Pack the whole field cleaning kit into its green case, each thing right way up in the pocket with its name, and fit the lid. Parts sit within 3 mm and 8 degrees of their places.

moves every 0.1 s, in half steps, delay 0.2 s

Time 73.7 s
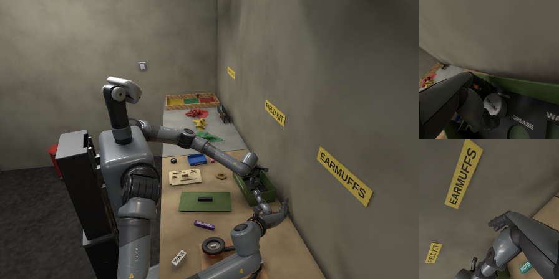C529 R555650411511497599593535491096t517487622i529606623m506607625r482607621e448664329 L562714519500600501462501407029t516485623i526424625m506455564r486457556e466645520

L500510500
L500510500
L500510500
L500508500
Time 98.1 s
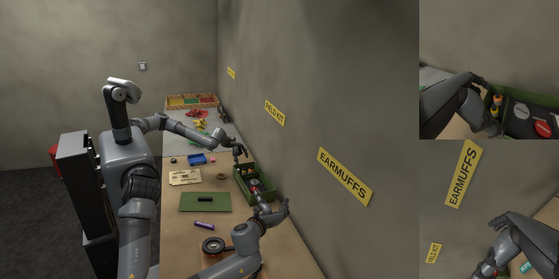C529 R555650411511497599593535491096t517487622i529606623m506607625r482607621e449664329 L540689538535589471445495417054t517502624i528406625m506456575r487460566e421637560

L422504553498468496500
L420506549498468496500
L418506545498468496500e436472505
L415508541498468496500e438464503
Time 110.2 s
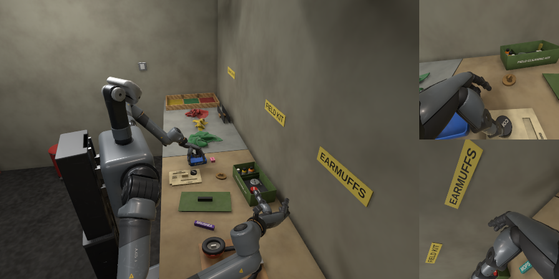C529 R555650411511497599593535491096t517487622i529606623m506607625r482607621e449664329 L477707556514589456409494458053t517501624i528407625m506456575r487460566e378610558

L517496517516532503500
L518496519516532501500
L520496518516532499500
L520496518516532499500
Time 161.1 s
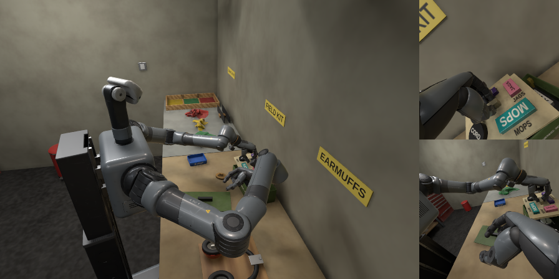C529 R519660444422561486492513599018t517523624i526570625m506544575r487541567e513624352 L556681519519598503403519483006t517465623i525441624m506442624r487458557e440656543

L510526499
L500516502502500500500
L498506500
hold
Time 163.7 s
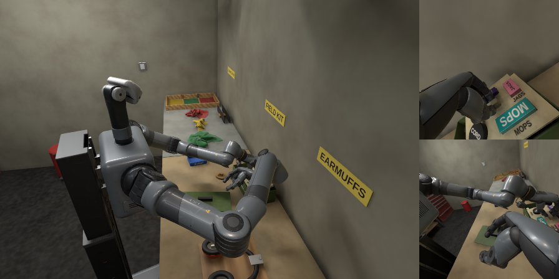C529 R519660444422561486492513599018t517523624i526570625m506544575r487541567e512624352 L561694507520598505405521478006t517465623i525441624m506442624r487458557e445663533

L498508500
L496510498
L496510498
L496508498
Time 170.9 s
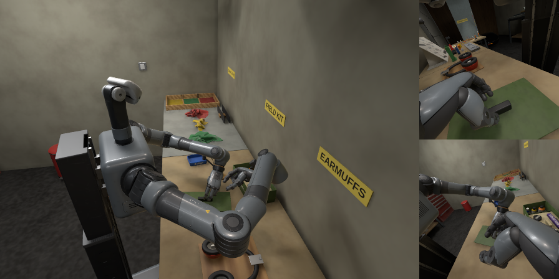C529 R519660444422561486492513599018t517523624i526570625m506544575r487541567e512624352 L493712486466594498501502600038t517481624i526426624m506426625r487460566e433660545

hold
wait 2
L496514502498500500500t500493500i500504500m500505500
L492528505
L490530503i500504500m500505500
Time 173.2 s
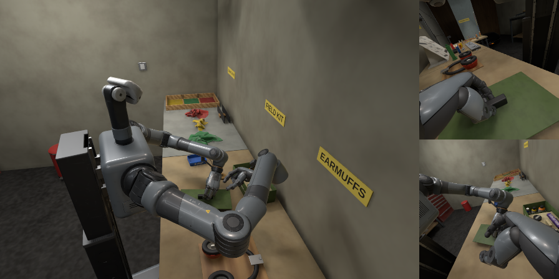C529 R519660444422561486492513599018t517523624i526570625m506544575r487541567e513624352 L492713487466594496497503600010t517465624i525438624m506439625r487460562e431660546

L536428523498454500500
L545436528498454500500r500499498
L553444532498454500500
L559452535498452500500
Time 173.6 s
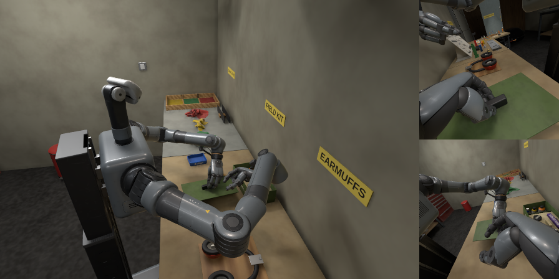C529 R519660444422561486492513599018t517523624i526570625m506544575r487541567e512624352 L498697491469594485466504594010t517465624i525438625m506439625r487460559e425655551

L561458537498452500500r500499499
L564464541498454500500
L566470541498454500500
L568476540500452498500
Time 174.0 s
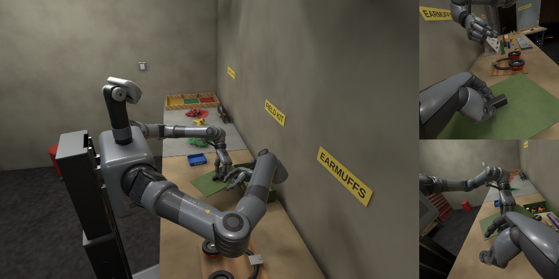C529 R519660444422561486492513599018t517523624i526570625m506544575r487541567e512624352 L514686500477593472432505574010t517465624i525438625m506439625r487458557e424651554

L568480540500452498500
L568484540500454498500
L568490540500454498500
L570494540500452498500
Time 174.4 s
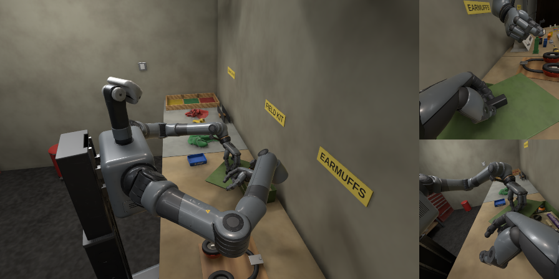C529 R519660444422561486492513599018t517523624i526570625m506544575r487541567e512624352 L529682508489593465411506545010t517465624i525438625m506439625r487458557e427650554

L569496538500452498500e522496494
L569500538500452498500e525498490
L570506540500452498500e529504486
L567512538502454498500
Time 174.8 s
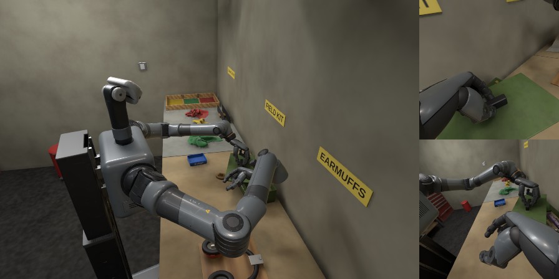C529 R519660444422561486492513599018t517523624i526570625m506544575r487541567e512624352 L545682517502593463401507511010t517465624i525438625m506439625r487458557e431649552

L565518535502456498500
L555528529502466498500
L542534523502478498500
L523532512
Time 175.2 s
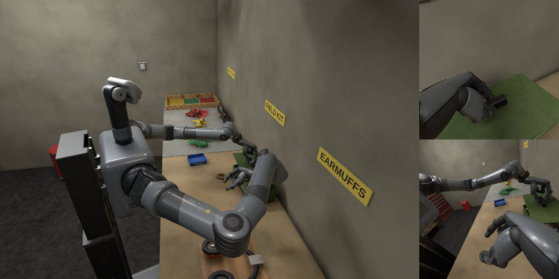C529 R519660444422561486492513599018t517523624i526570625m506544575r487541567e512624352 L559686525514593465402508480010t517465624i525438625m506439625r487458557e439652547

L508526503502496500500
L500516500
L498506498
hold
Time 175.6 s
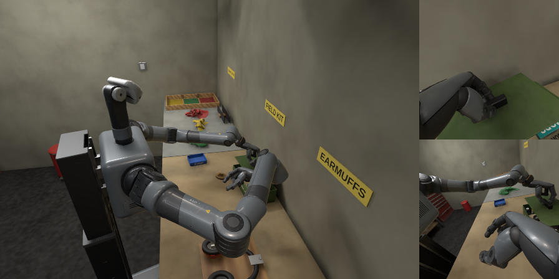C529 R519660444422561486492513599018t517523624i526570625m506544575r487541567e512624352 L562691527516593467403508475010t517465624i525438625m506439625r487458557e441654545

hold
hold
hold
hold
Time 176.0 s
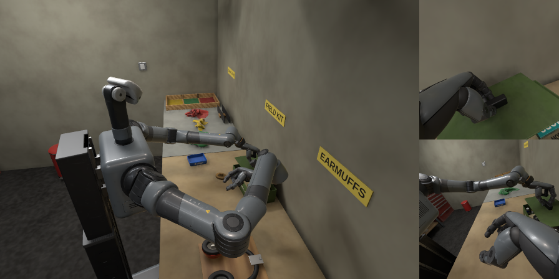C529 R519660444422561486492513599018t517523624i526570625m506544575r487541567e512624352 L562692527516593467403508475010t517465624i525438625m506439625r487458557e441654545

hold
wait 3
L494500482500500498500
L489502465502502496500
L486504451502502496500
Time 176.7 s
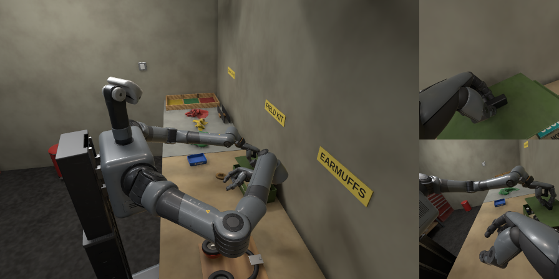C529 R519660444422561486492513599018t517523624i526570625m506544575r487541567e512624352 L562692526516593467403508475010t517465624i525438625m506439625r487458557e441654545

L486504449502500496500
L491508461502500496500
L494510478
L497506492
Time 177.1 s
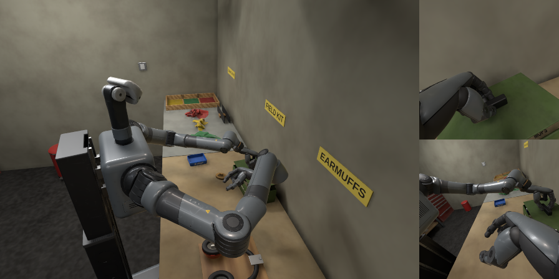C529 R519660444422561486492513599018t517523624i526570625m506544575r487541567e512624352 L559694516519593468404512476010t517465624i525438625m506439625r487458557e438659543

Lt502478491r500499499
hold
hold
L500500500
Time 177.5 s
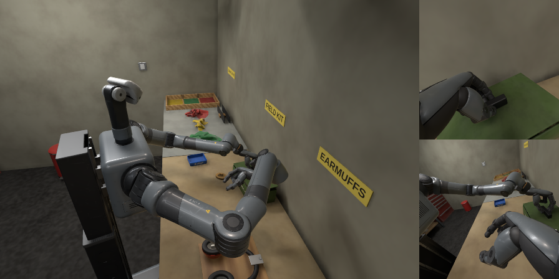C529 R519660444422561486492513599018t517523624i526570625m506544575r487541567e512624352 L559695515520593468404512476010t517465623i525438625m506439625r486457556e438659543

L500506502
L500508502502502500500
L498508502
L498504502
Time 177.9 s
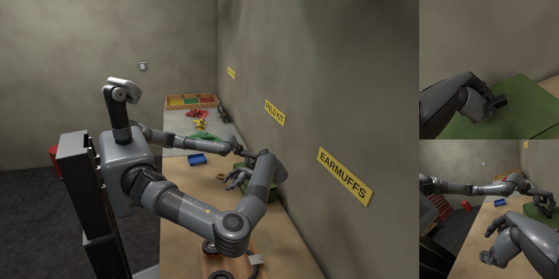C529 R519660444422561486492513599018t517523624i526570625m506544575r487541567e512624352 L559696515519593468404512477010t517465623i525438625m506439625r486457556e438660542

L496502502
L494500502
L492500503
L492500503
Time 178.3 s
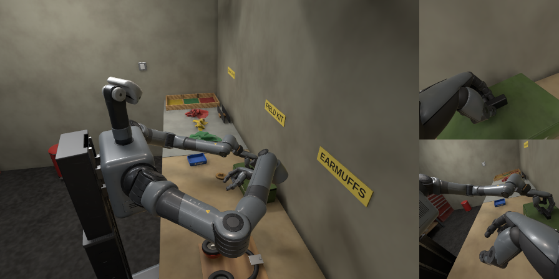C529 R519660444422561486492513599018t517523624i526570625m506544575r487541567e512624352 L559697515519593469403512477010t517465623i525438625m506439625r486457556e437660543

L496500502500498502500
L500502502500500504500
L500504500501500506500
L500504500502500506500
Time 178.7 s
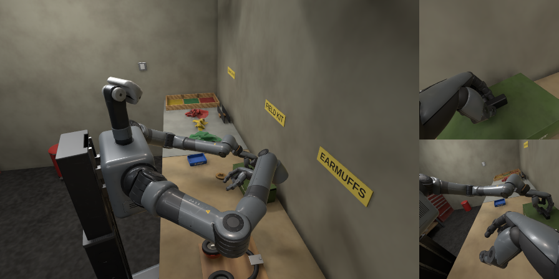C529 R519660444422561486492513599018t517523624i526570625m506544575r487541567e512624352 L558698516518593469403511477010t517465623i525438625m506439625r486457556e437660543

L502502500502500504500
L502502500500500504500
L500500500500500502500
hold
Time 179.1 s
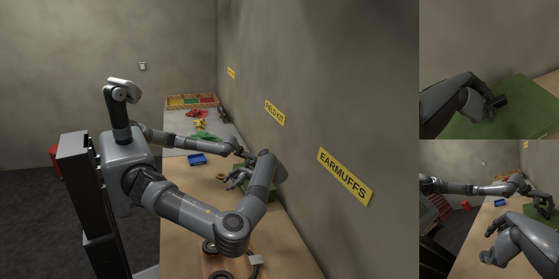C529 R519660444422561486492513599018t517523624i526570625m506544575r487541567e512624352 L559699516515594470403508477010t517465623i525438625m506439625r486457556e439659542

Lt501478492i499512495
hold
L500502500t501485495i499508497m500509496
Lt500495499i500502500m500503499
L498504500t500501500i500499501m500499500
L498502500i500499500m500498500
R500500500 Lt500502500i500498500m500498500
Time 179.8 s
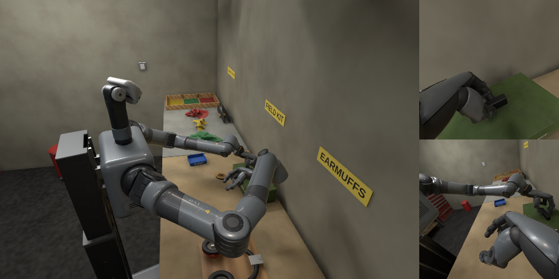C529 R519660444422561486492513599018t517523624i526570625m506544575r487541567e513624352 L559699516515594470403508477011t517466624i525438624m506439625r486457556e439659542

L500498500t500502500i500498500m500498500
L500492500t500507500i501494500m500495500r500501502
L498472500498500498500t500512500i501489500m500490500r500502506
L490452499492500499500t500516500i501485500m500486500r500503506
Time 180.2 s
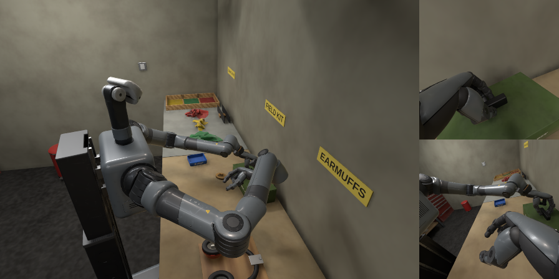C529 R519660444422561486492513599018t517523624i526570625m506544575r487541567e512624352 L559699516515594470403508477017t517469624i525435625m506436625r486457556e439659542

L466436497478502496500t500518500i502483500m500484500r500502506e463486531
L439430495463504491500i501489500m500488500r500501505e433492540
L419432495455504488500i500495499m500493499r500500504
L413438493453504488500
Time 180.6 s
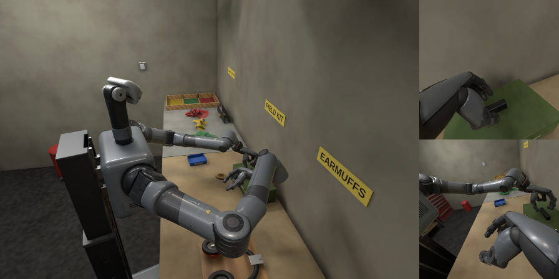C529 R519660444422561486492513599018t517523624i526570625m506544575r487541567e512624352 L556690515516591463403508477046t517484624i527420625m506422625r487460562e436657546

L419450493457504492500
L435462491465504493500
L455474492478504496500
L471484494488502499500i500500501
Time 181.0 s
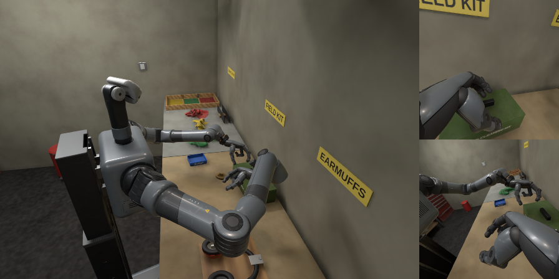C529 R518660444422561486492513599018t517523624i526570625m506544575r487541567e512624352 L537675513522571433403508476060t516491624i527415624m506415624r487460566e412658553

L486492499
hold
hold
hold
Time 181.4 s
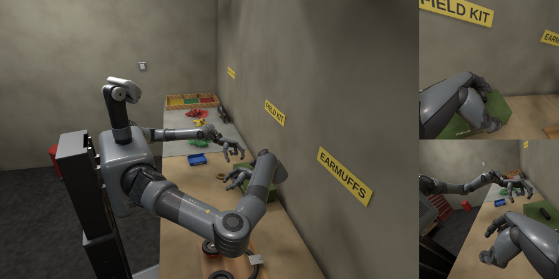C529 R519660444422561486492513599018t517523624i526570625m506544575r487541567e512624352 L531672512522565428403508477060t516491624i527415625m506415624r487460566e409658553

hold
hold
hold
hold
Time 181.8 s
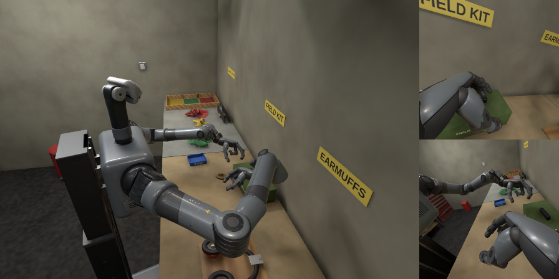C529 R519660444422561486492513599018t517523624i526570625m506544575r487541567e512624352 L532672512522565428403507477060t516491624i527415625m506415624r487460566e409658553

hold
hold
hold
hold
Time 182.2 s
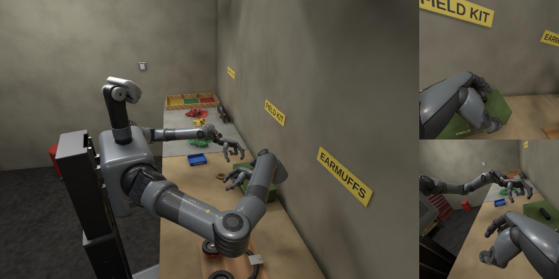C529 R519660444422561486492513599018t517523624i526570625m506544575r487541567e512624352 L532672512522565428403507477060t516491624i527415625m506415624r487460566e409658553

done
